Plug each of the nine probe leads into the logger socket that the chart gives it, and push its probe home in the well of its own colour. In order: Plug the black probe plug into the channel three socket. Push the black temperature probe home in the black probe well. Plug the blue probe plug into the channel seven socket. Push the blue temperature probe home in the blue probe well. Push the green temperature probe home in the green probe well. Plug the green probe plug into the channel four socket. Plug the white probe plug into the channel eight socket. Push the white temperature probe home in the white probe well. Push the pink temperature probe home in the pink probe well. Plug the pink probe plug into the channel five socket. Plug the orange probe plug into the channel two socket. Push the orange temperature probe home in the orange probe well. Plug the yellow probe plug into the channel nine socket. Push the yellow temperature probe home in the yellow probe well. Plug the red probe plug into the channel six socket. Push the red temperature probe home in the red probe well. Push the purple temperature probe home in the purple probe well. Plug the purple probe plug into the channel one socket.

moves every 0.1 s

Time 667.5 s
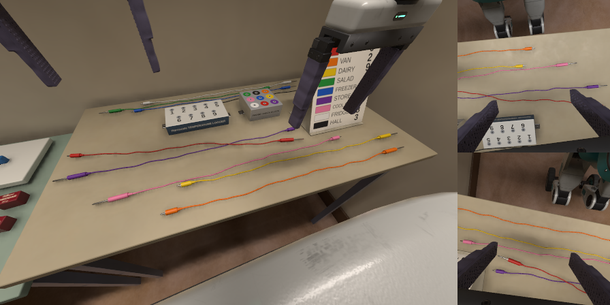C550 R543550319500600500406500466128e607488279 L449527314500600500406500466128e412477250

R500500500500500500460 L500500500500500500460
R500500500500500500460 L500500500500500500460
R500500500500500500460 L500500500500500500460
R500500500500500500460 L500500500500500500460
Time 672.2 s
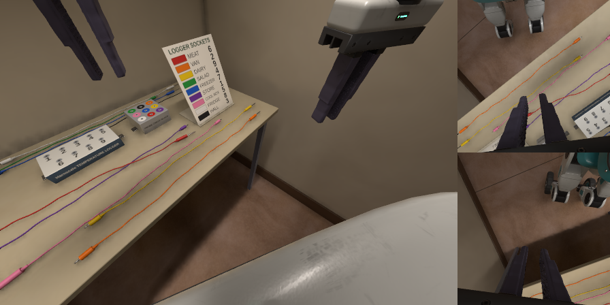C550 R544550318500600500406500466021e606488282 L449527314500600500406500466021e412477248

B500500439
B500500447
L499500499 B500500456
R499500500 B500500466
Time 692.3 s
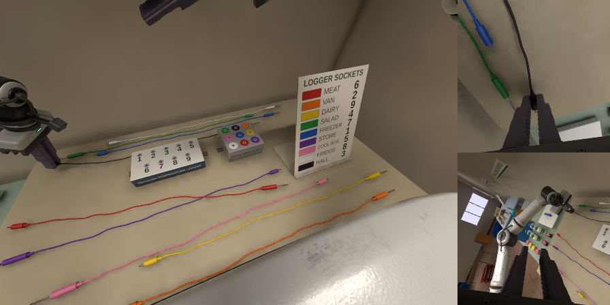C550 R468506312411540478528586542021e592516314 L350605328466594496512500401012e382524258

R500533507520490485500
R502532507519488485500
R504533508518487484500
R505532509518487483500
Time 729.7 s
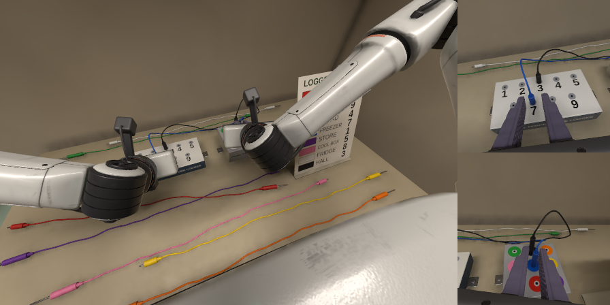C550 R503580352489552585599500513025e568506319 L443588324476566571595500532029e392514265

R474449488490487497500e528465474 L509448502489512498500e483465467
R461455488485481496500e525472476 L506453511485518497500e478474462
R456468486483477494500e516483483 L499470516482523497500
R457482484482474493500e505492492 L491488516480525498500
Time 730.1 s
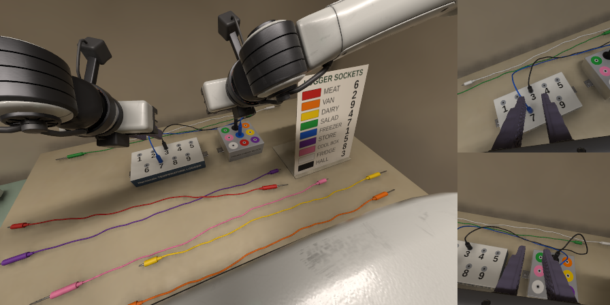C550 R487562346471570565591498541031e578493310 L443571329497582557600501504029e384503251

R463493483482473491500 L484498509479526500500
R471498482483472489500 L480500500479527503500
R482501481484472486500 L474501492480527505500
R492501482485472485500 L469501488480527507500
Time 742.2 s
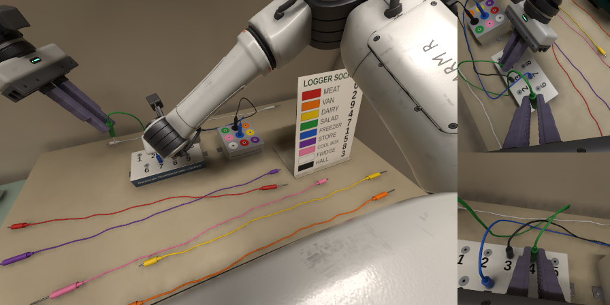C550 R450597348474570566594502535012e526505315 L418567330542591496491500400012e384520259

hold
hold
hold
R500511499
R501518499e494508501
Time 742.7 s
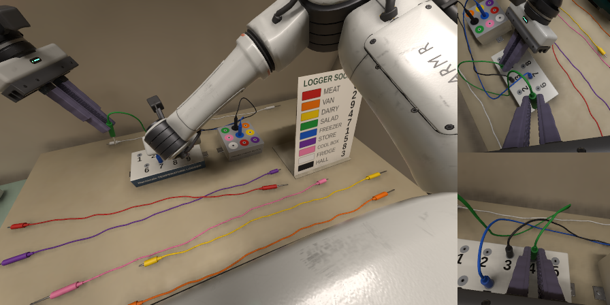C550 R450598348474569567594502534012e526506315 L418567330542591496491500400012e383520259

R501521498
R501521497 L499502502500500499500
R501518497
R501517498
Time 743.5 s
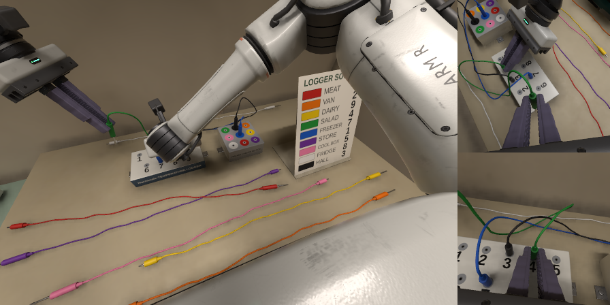C550 R450599348474570567594502535012e526506315 L418567330542591496491500400012e383521259

hold
hold
R499500501500500500510
R500500501500500500506
hold
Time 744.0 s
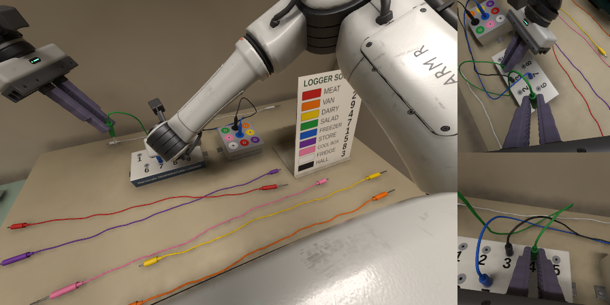C550 R450599348474570566594502535012e526506315 L418567330542591496491500400012e383521259

hold
hold
hold
hold
hold
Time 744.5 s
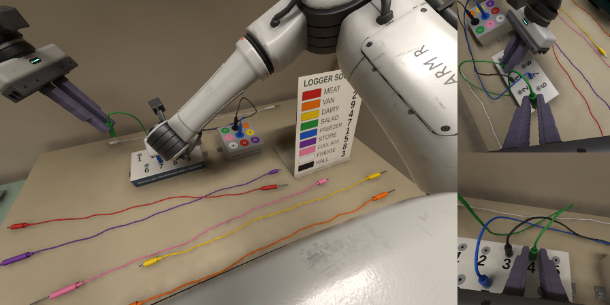C550 R450599348474570566594502535018e526506315 L418567330542591496491500400012e383521259

R502491492500500499500
R505478485e503481492
R505461486500500499500e511471489
R506450489498499498500e521468489 L501497500
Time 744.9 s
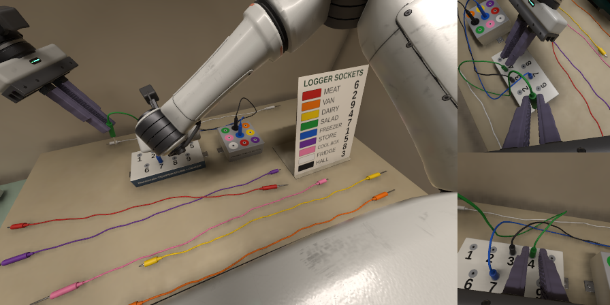C550 R452587343475571566593500536018e528499312 L418567330542590496491500400012e384521259

R517450485493495496500e539468491 L503485502500498500500
R532456478488492495500e555472494 L509472504500495499500
R546470471485490493500e565482496 L527466509500490497500
R555485468484488492500e567494497 L546467514500484495500
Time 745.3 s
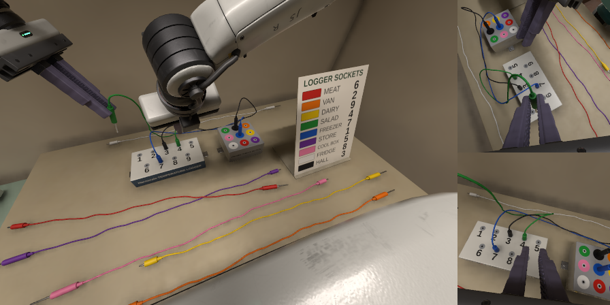C550 R464571335474581552589500545018e550487310 L423557332545590500500500400012e386516260

R560494470484489491500 L558478518501480493500
R563497473486490491500 L564489521502478492500
R565500478489492492500 L564497524502477492500
R566500484491494493500 L564499526503476492500e510494507
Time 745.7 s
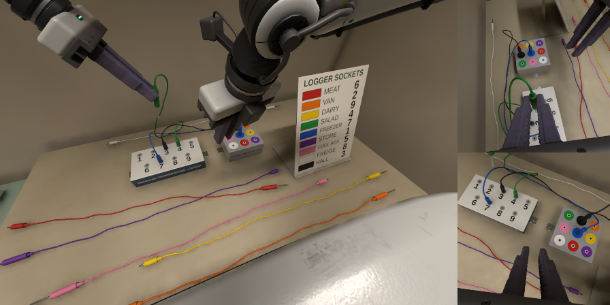C550 R494569322478593530581500559018e580491307 L453551342551584519536500407012e389514262

R565502488492495494500 L563500528504475492500e514490508
R559504490493495494500 L561500531505474492500
R543510493495497495500 L559502533506472492500
R526515496497498497500 L555507534506472493500
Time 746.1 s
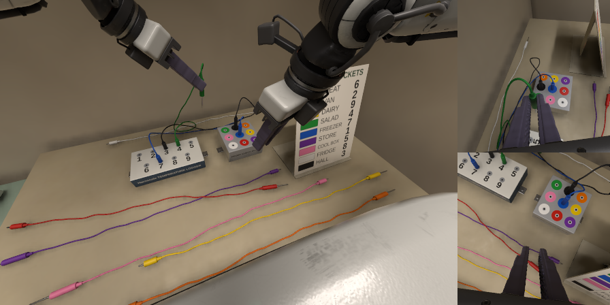C550 R514570319482596521577501564018e602502300 L476551354548578541565500424012e398508267

R512512498 L544520529506475494500
R504505500 L531535522506481496500
L516545513504489497500
L505547505502495499500
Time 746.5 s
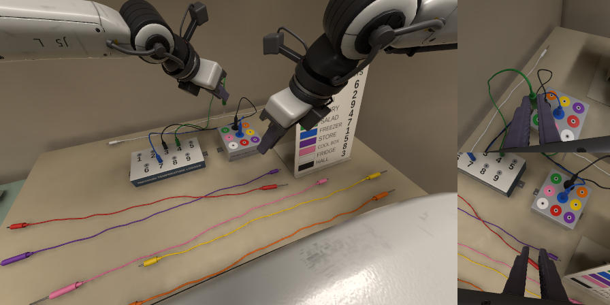C550 R518573318483596520576500564018e604505299 L491564364538571559584500446012e411505273

L500543501e504509506
L500533500e503508505
L500518500500500500500e501506503
Le500503501
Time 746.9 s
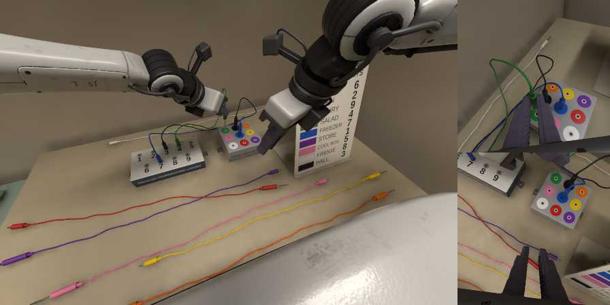C550 R518574318483596520577500564018e604505299 L491579364538571560585500447012e412509275

hold
hold
hold
hold
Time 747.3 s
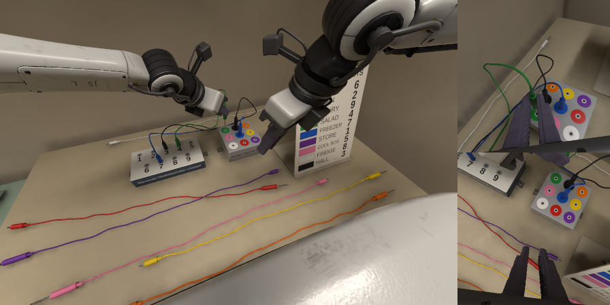C550 R518574318483596520577500564018e604505299 L491578364538571560585500447012e412509275

hold
hold
L500505501
L500509502500500499500
L500511501
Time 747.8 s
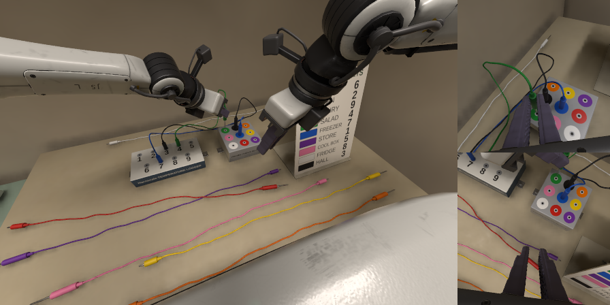C550 R518574318483596520577500564018e604505299 L491580364538571560585500447012e412510276

L500510500
L500510500
L501511500
L500508500
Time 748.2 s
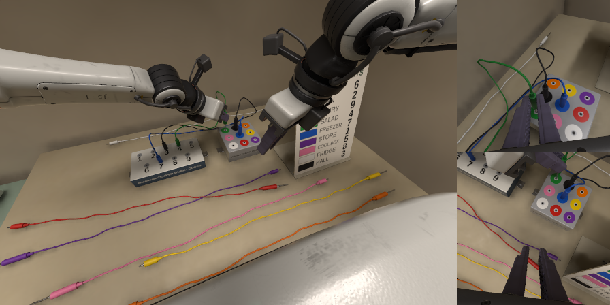C550 R518574318483596520577500564018e604505299 L491585364538570560585499447012e412513277

hold
hold
hold
hold
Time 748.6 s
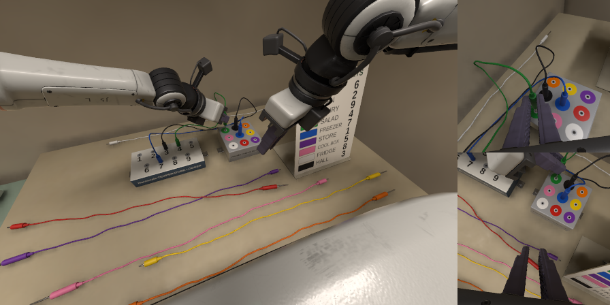C550 R518574318483596520577500564018e604505299 L491586364538570560585499447012e412513277

hold
L500509500
L500519500
L499524500499500500500e503510504
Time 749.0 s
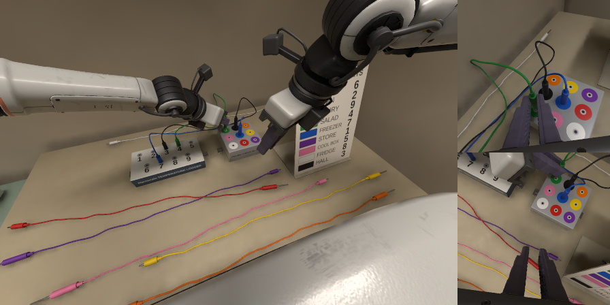C550 R518573319483596520577500564018e604505300 L491589365539569561585499447012e413515278

L499526499e504509504
L499528499
L499520499
L498518499
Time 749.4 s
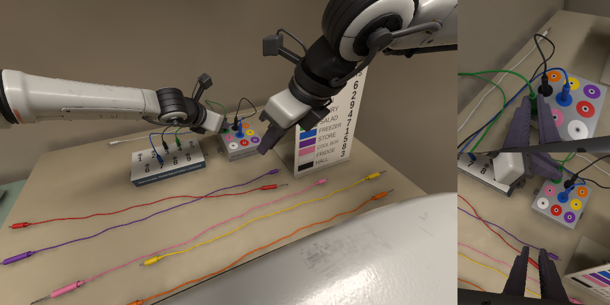C550 R518574319483596520577500564018e604505300 L491593365539568561585499447012e413517279

L498517499
L499511499
L499506500
L499505500
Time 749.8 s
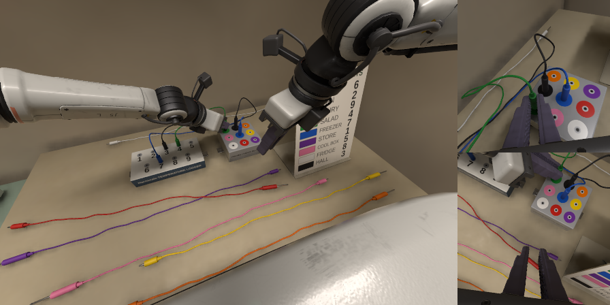C550 R518574318483596520577500564018e604505300 L491593365539570560584499446012e413517278

L499504500
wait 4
L499503500499500501510
L499501500499500501506
hold
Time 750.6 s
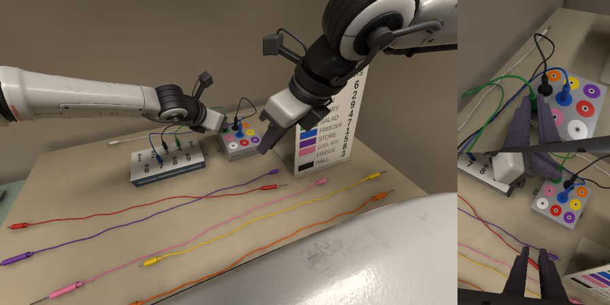C550 R518574318483596520577500564018e604505299 L491593364539570560584499446012e413516278

hold
hold
L501500500
hold
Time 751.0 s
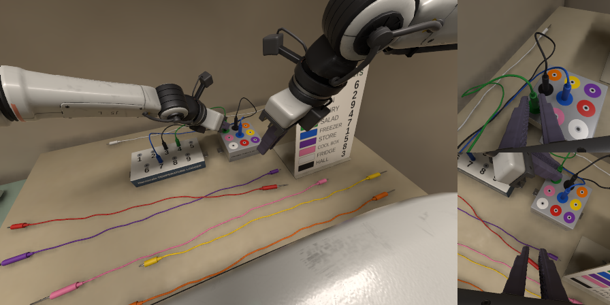C550 R518574318483596520577500564018e604505299 L491593365538571560585499447018e413516278

hold
hold
R500500500500500500516 L496489492500500501518
L492476484499501502500
L490460480496504504500e481483486
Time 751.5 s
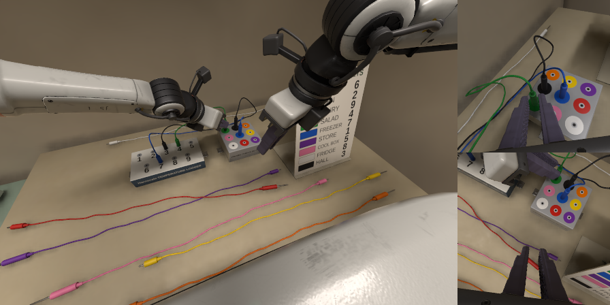C550 R518574318483596520577500564018e604505299 L490590362538571559584500447018e411512276

R500498499 L489452476492509506500e481486486
R500486498498496498500 L479462470486516511500e484491488
R499473498496491496500 L467477464482521516500e490497493
R490471509494483493500 L453490464481524519500e494499496
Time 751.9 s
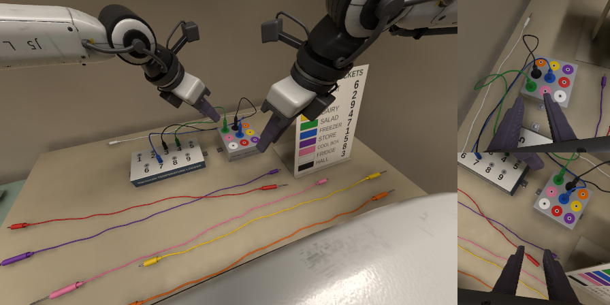C550 R517567318484597516572500569034e603502299 L480572349535586537571502430036e404508271

R481476522492475490500 L442497468482524520500
R480488532491471488500e451484525 L432500476484523521500
R484497537493470487500 L427501483486522522500
R493500540495470486500 L425501490489522523500
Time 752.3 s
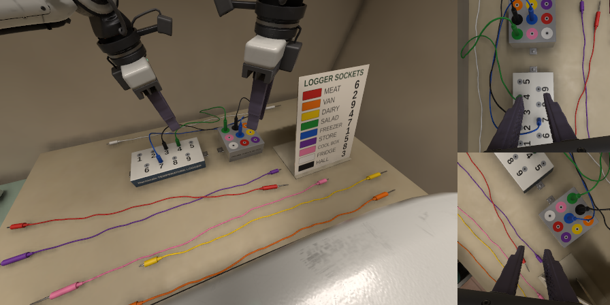C550 R510561330498600500539500592034e583496309 L452571338513599507543501410036e403507269

R500500542497470486500 L424501498491521523500
R504500546499470485500 L423501506493519523500
R506500550501470485500 L424501513495519523500
R506501555502470485500e460504508 L425501520497519522500
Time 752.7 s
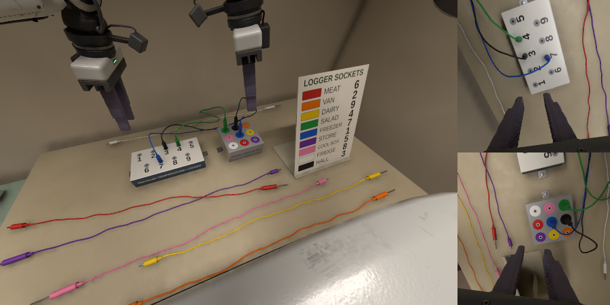C550 R511561349520598500494501600034e564498316 L420571340481598498514500401036e405507271

R506501561504470485500e460505506 L428501526499518522500
R502500566506470485500e460508505 L432504532501518522500
R498501569508471486500 L437509536502517521500
R492505569509472488500 L447520535502515518500
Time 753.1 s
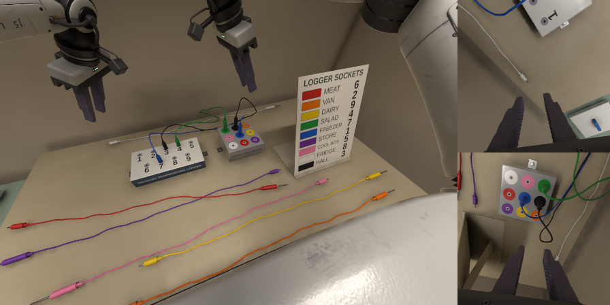C550 R511561376537591519452501588034e546502318 L391573352453588506488500401036e408511274

R488510567510474489500 L459531532503513515500
R485519560510477491500 L474541522502508510500
R484528551509481493500 L488547511501504505500
R488537537507487495500 L497544504
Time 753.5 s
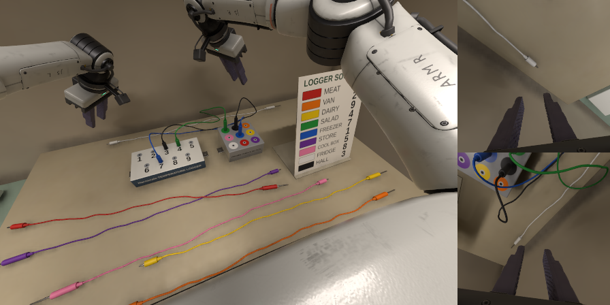C550 R505570401538583541426501567034e532513320 L379589361442581514476499403036e409523278

R492544523505491497500 L499534501501501501500
R496547512 L500519500
R499547505
R500541502
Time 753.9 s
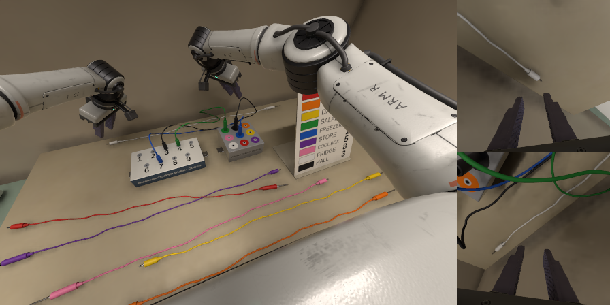C550 R502590407537580547421501561034e529525322 L379598361442580515475500403036e409527279

R500532500 L500500500
R499517500
hold
hold
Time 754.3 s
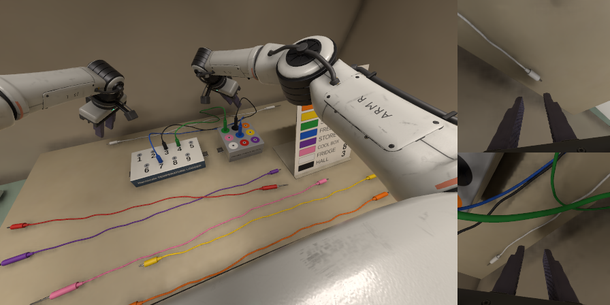C550 R502598407537580548421500561034e528529322 L379598362442580515475500403036e409527279

hold
L502509499501500505500
L503518498503501509500
L504523498503501509500
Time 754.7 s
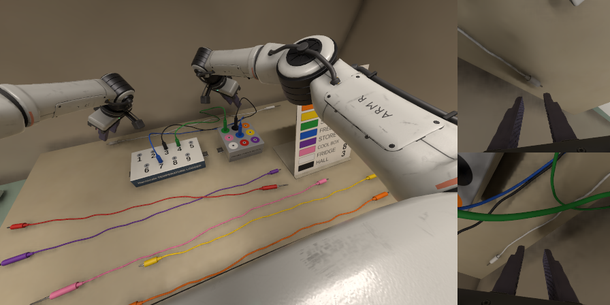C550 R502598407537580548421500561034e528529322 L379603361436574518474500403036e410528279

L502522499502500507500e503519502
L502520500501500504500e502521502
L500517500e502517501
L500510500
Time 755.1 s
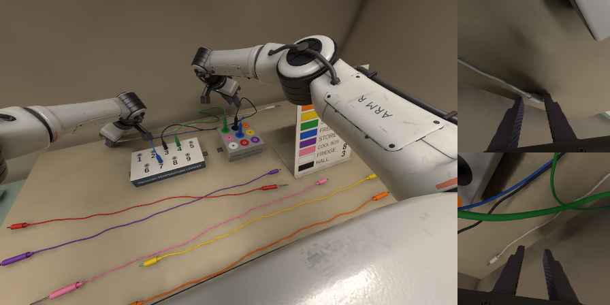C550 R502598407537580548421500561034e528529322 L380611361432571518474500403036e411536280

hold
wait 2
L501502500500500500464
hold
hold
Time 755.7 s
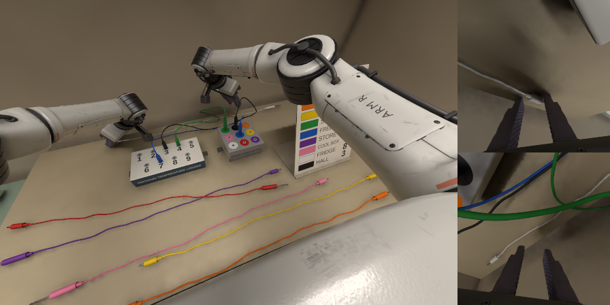C550 R502598407537580548421500561034e528529322 L380611361431570518474500403032e411536280

hold
R500501501
hold
hold
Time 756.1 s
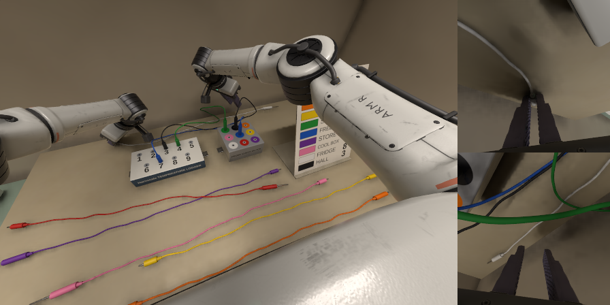C550 R502598407537580548421500561034e528529322 L380611361431570518474500403012e411536280

hold
hold
L493492498
L485482495
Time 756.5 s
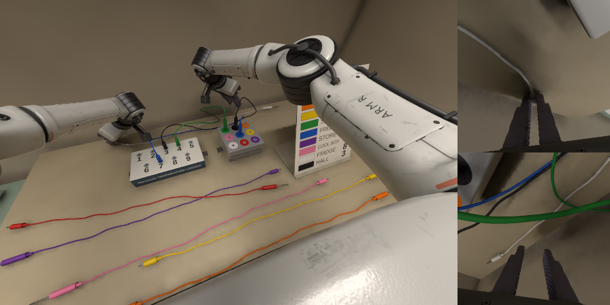C550 R502598407537580548421500561034e528529322 L379610360431570519474500403012e410535279

L471480490
L460487485
L451494482
L448499481
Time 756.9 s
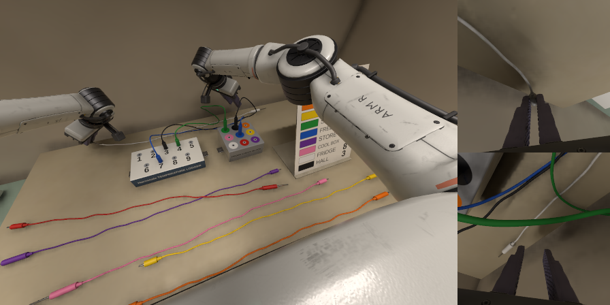C550 R502598407537580548421500561034e528529322 L360604353432570519474500403012e398529272

L448500481
L450500481e473502478
L459500484e478506482
L470500488
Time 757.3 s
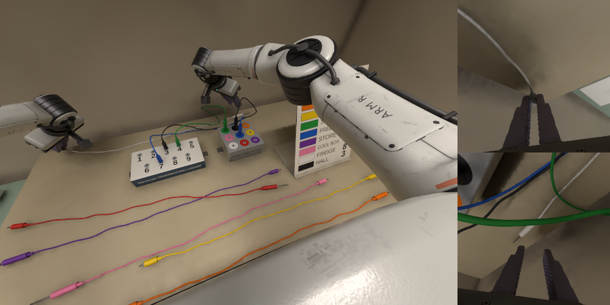C550 R502598407537580548421500561034e528529322 L341604346432571519474500403012e386530263

L484499495
hold
L500500500
hold
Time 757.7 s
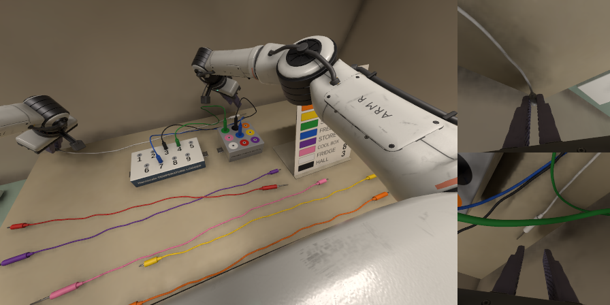C550 R502598407537580548421500561034e528529322 L338604345431570519474500403012e385531262

R499501498
R494508493504502497500
R490516488507505495500
R487522486507505494500
